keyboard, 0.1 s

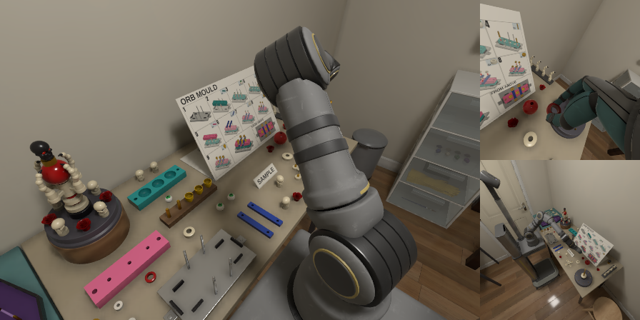R 192 382 739, -29 95 15, 47 0 88, 11, tips 14 23 104, 13 55 105, 5 38 53. Base. Camera 1400, 0 64 77, 100 0 0

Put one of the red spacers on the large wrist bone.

> w5 q1 x11
